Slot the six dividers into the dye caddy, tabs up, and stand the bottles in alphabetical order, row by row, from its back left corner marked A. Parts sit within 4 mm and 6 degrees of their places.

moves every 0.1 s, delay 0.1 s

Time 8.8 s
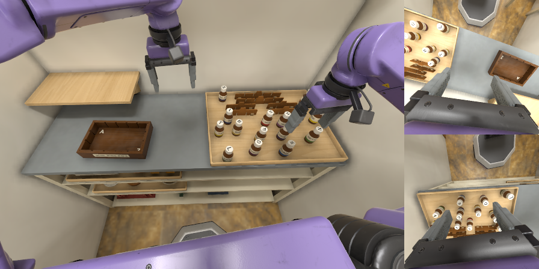C555 R575593321500600500401500484094e631569266 L481579347500600500401500484094e444516272 E491555

hold
L499501499
L497505496499499501500
L492512490497498501500
L486521482495496502500e498495494
L479530473492493503500e497493490
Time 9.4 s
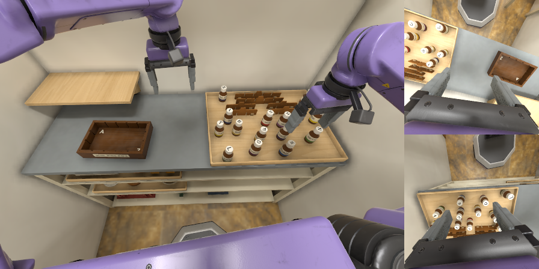C555 R575593321500600500401500484094e631569266 L480580346500600499401499483094e443516272 E491555

L472538463490490504500e497491487
L466544454488488504500e496489485
L460547444487486504500e495488483
L456547435485484504500e494488481
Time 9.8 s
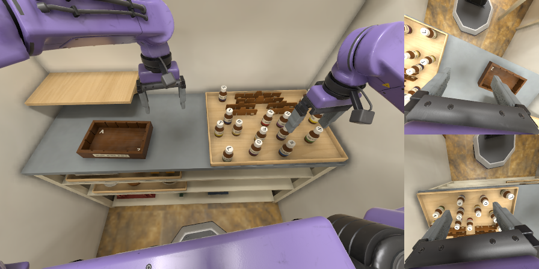C555 R575593321500600500401500484094e631569266 L472592334496599488404493474094e442512267 E491555

L455546426485481504500e493488480
L457543420485480504500e494489479
L461538416485479503500e494489479
L467532416486479503500e494491480
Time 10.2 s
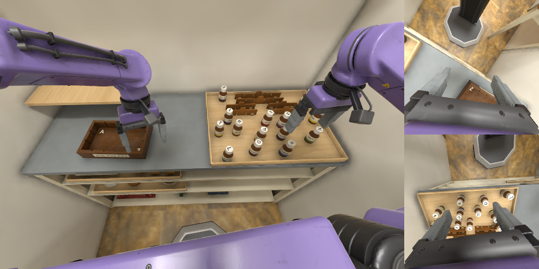C555 R575593321500600500401500484094e631569266 L459607314496596473410485458094e440508260 E491555

L474526420487480502500e495492481
L480520427488483502500e496493483
L487515438490485501500e497495486
L492510452492489501500
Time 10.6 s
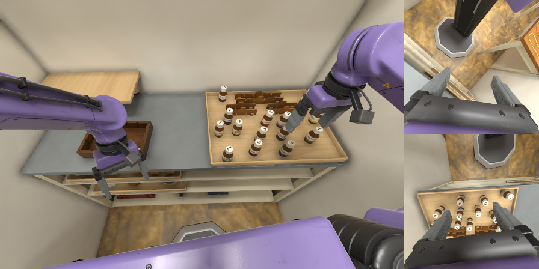C555 R575593321500600500401500484094e631569266 L447618286502591458423474441094e438505254 E491555

L496506468495492500500
L498503482
hold
hold
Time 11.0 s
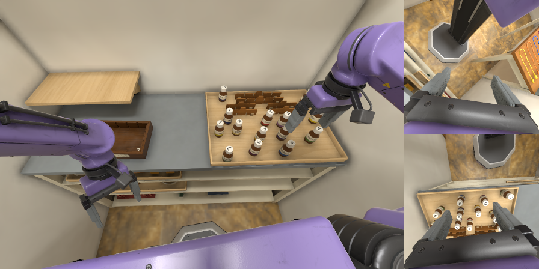C555 R575593321500600500401500484094e631569266 L445622270508587451432469434094e437504251 E491555

hold
hold
E488500
E462500
E429500
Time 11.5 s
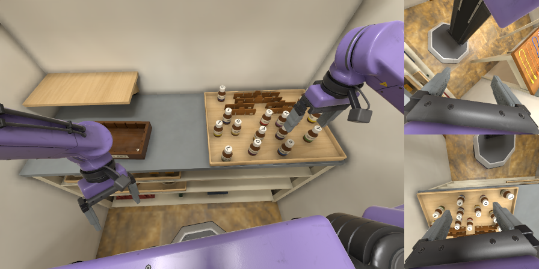C555 R573593323500600500402500482094e630569269 L444622268509587451434469432094e436504249 E490555

E402500
E391500
E401500
E429500
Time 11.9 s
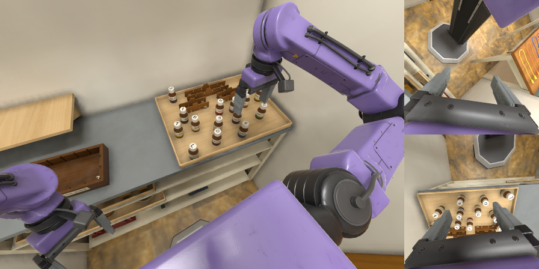C555 R539593341500600500413500450094e610569310 L435622247525587457460469414094e434504226 E470555

hold
hold
hold
hold
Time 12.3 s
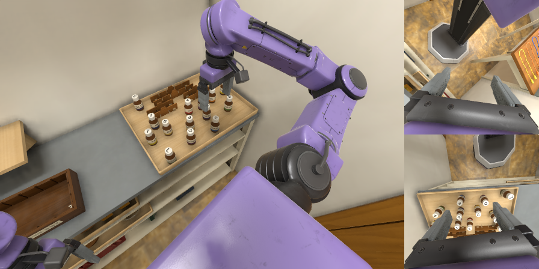C555 R511593347500600500428500430094e588569334 L434622230535587464482469407094e438504210 E456555

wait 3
B500500503
B500500509
B500500519
B500500529
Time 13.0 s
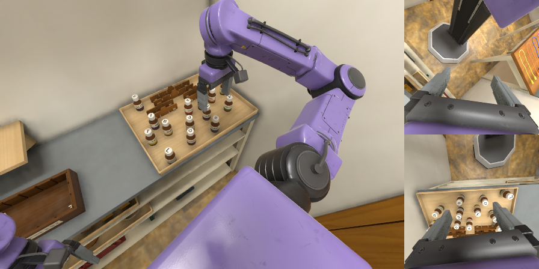C555 R511593347500600500428500430094e588569334 L433622230535587464482469407094e438504210 E456555

L499500499 B500500539
R498499499 B500500547
B500500554
B500500561
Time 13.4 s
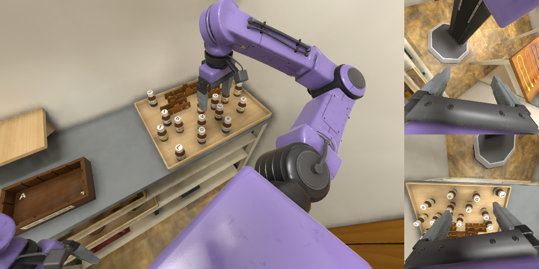C555 R511593347500600500428500430094e586569336 L433622230535587464482468407094e438504209 E456555

R499500500 L500500499 B500500567
B500500572
B500500576
B500500580
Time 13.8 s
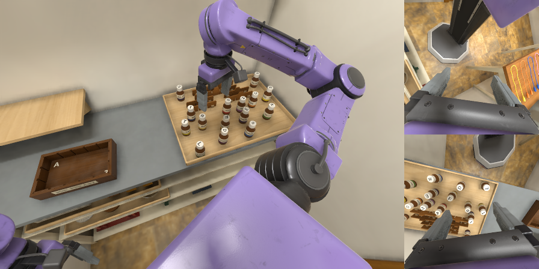C555 R510593347500600500428500430094e587569335 L433622230535587464482469407094e438504210 E456555

B500500581
B500500582
B500500582
B500500580
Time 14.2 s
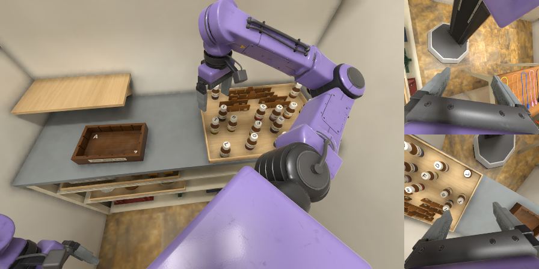C555 R510593347500600500428500430094e584569337 L433622230535587464482469407094e438504208 E456555

B500500577
B500500573
B500500569
B500500562
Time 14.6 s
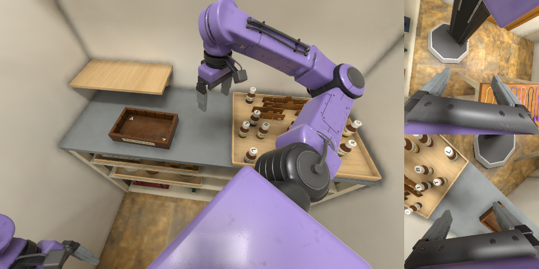C555 R510593347500600500428500430094e588569335 L434622230535587464482469407094e438504210 E456555

B500500555
B500500548
R501500500 B500500540
B500500531
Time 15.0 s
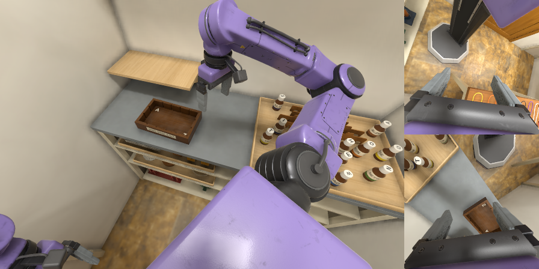C555 R510593347500600500428500430094e588569335 L434622230535587464482469407094e438504210 E456555

B500500521
R501500500 L500500501 B500500512
R502500500 B503500504
B514500500
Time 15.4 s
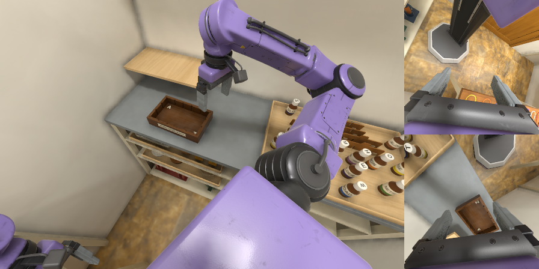C555 R511593347500600500428500430094e588569335 L434622230535587464482469407094e438504210 E456555

L500500501 B529500499
L497501503499500500500 B542500499
B551500500
B556500500
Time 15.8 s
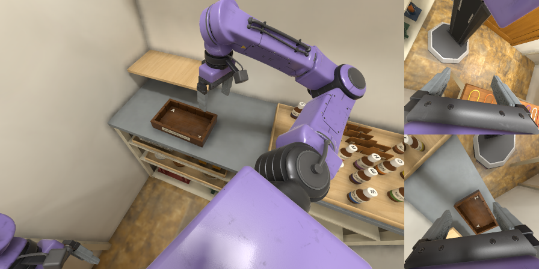C555 R511592348499600501428500430094e587569336 L433622230535587464482469407094e437504211 E456555

B554500500
B546500500
L502499498 B533500500
B518500500
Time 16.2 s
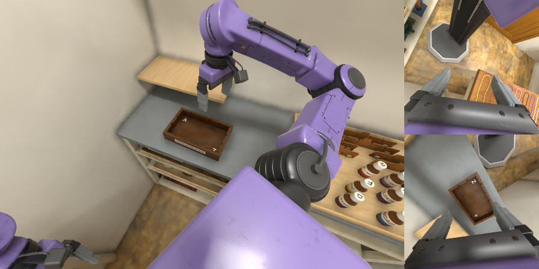C555 R511593347500600500428500430094e589569334 L434622230535586463482468407094e439504210 E456555

B505500496
B500500487
B499500475
L500500501 B499500463
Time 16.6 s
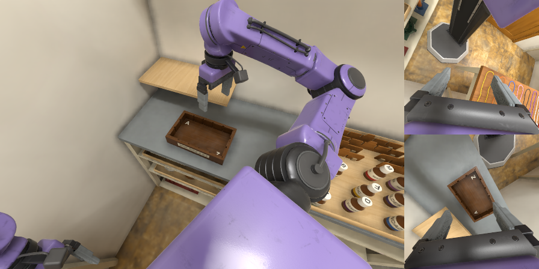C555 R511593347500600500428500430094e589569334 L434622230535586464482468407094e438504211 E456555

R500501502 B500500452
L500500502 B500500442
B500500434
B500500428
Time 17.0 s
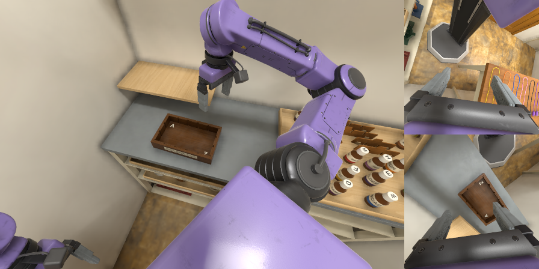C555 R511593347500600500428500430094e591569332 L434622230535586464482468407094e438504212 E456555

B500500424
R500500500 B500500422
B500500422
B500500425
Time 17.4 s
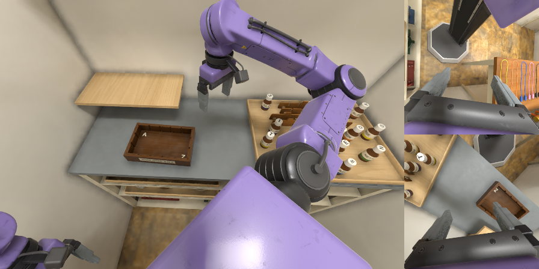C555 R511593347500600500428500430094e591569332 L433622230535586464482468407094e438504213 E456555

B500500429
B500500435
B500500443
B500500453
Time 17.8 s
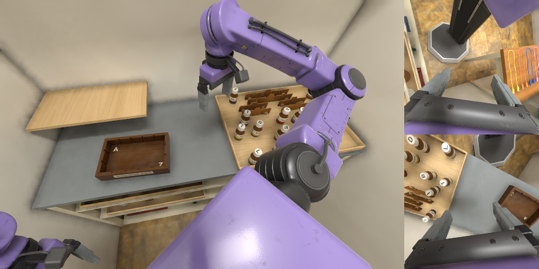C555 R511593347500600500428500430094e588569334 L433622230535586464482468407094e438504211 E456555

R499500500 B500500464
B500500476
B500500488
R498500500 L499500499
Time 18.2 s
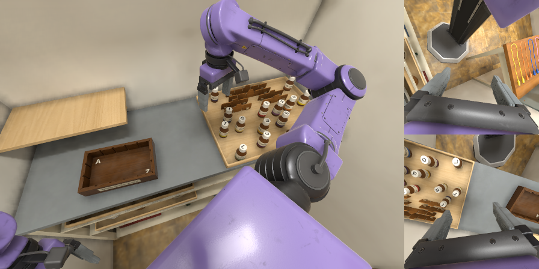C555 R511593347499600500428500430094e588569334 L433622230535586464482468407094e438504211 E456555

hold
hold
hold
hold
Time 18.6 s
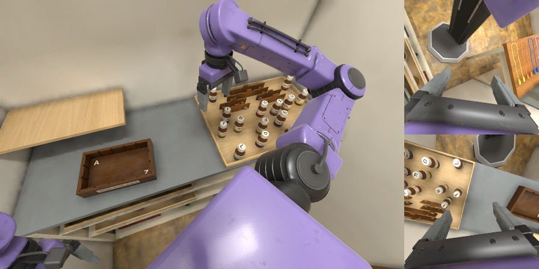C555 R511593347500600500428500430094e588569335 L433622230535586464482468407094e438504211 E456555

R508495510500499500460
R517490522500498500460
R528488537500494500460
R536491547500490500464
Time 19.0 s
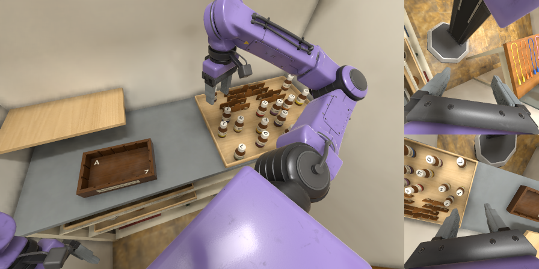C555 R514591352500600500429500429053e589569334 L433622230535586464482468407094e438504211 E456555

R541494553500486500500
R543497556500483500500
R544498556501481500500
R544499556501480499500
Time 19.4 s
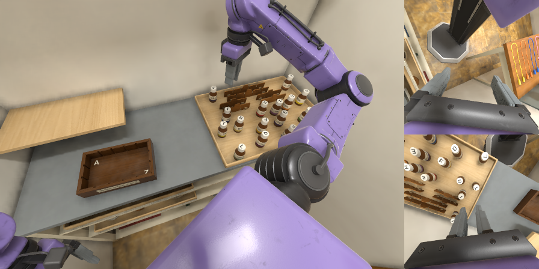C555 R526589367499600499440499420023e592571331 L433622230535586464482468407094e438504210 E456555

R544500556501479499500
R544501557501479499500
R543504557501480500500
R543507556501480500500
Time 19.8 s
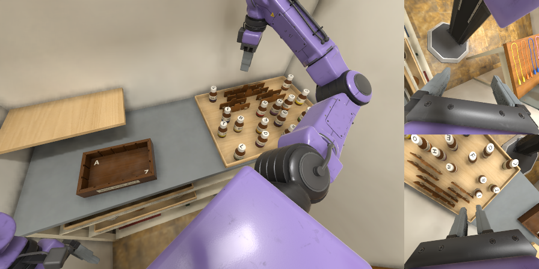C555 R543589389499600499464499407023e591571332 L433622230535586464482468407094e438504210 E456555

R542513555501480499500
R542520553502480499500
R539529550502480499500
R536537547502480500500
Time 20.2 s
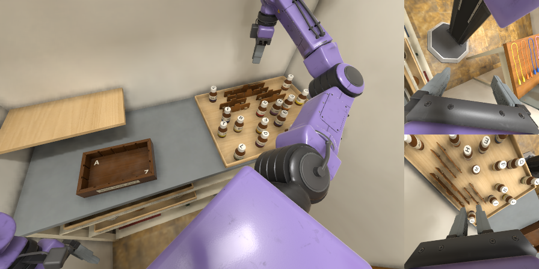C555 R557594408499600498487498401023e587569335 L433622230535586464482468407094e438504210 E456555

R532546542502479499500
R528553537502479499500
R523559530502480499500
R518563523502481500500
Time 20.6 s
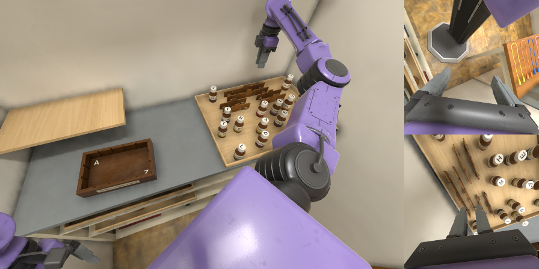C555 R568610422499600498511498401023e580568340 L433622230535587464482468407094e438504210 E456555

R513565516502483500500
R509564511502486500500e488519506 Le500500500
R505556507502491499500
R503546504502495499500
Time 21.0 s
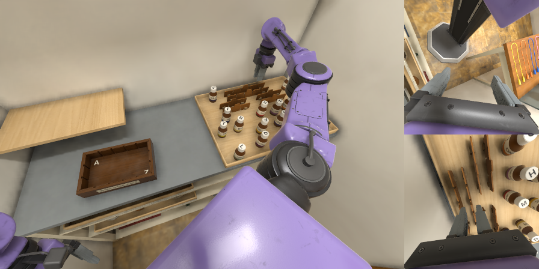C555 R572631427499600499529499404023e574572344 L433622230535587464482468407094e438504210 E456555

R500531502
R500518501501499500500
R500508500
R500503500
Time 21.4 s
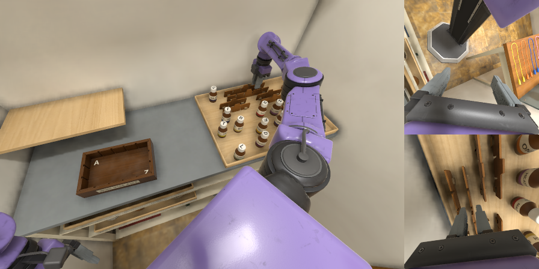C555 R572642428500600500532500405023e572576345 L433622230535586464482468407094e438504210 E456555

hold
hold
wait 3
R492504498
R485508496
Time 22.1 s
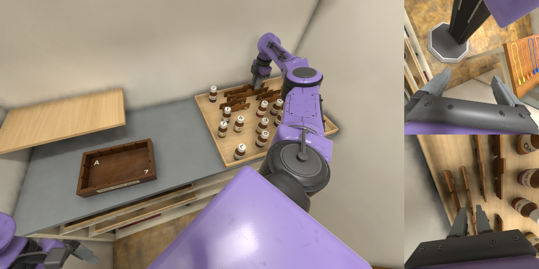C555 R572642428500600500532500405023e572576345 L433622230535586464482468407094e438504210 E456555

R480511494
R481512493
R487514495
R493516497
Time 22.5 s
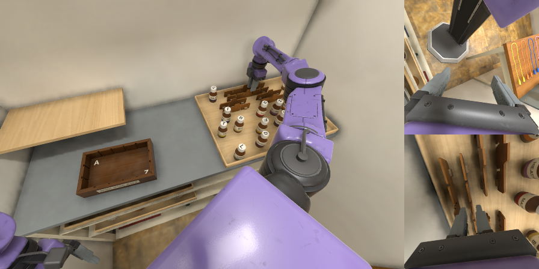C555 R567646426500600500532500405023e573577344 L433622230535586464482468407094e438504210 E456555

R497515499
R499511500
R500506500
hold
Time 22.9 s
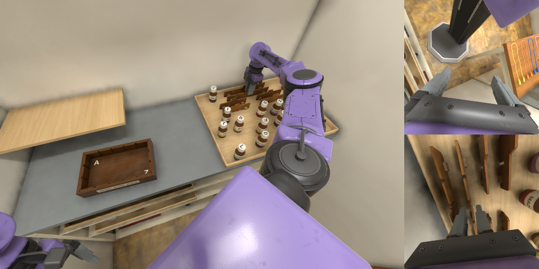C555 R565651426500600500532500405023e573578344 L433622230535586464482468407094e438504210 E456555

hold
R500500500500500500478
hold
hold
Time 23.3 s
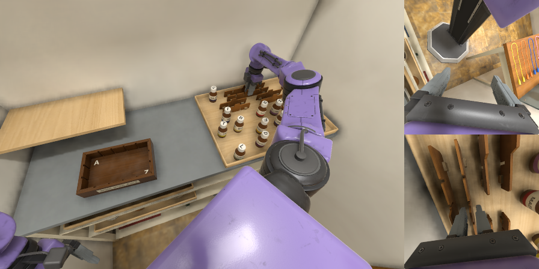C555 R565651426500600500532500405021e573578344 L433622230535586464482468407094e438504210 E456555

hold
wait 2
R500485500
R499469499
R496450497
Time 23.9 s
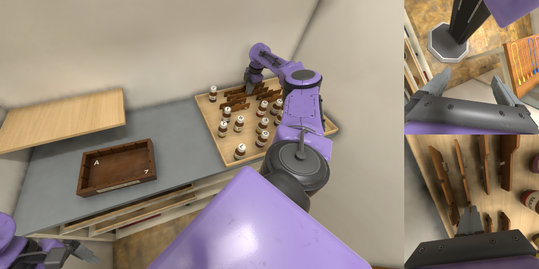C555 R565651426500600500532500405003e573578344 L433622230535586464482468407094e438504210 E456555

R491440493
R482437487
R474439482
R464446476
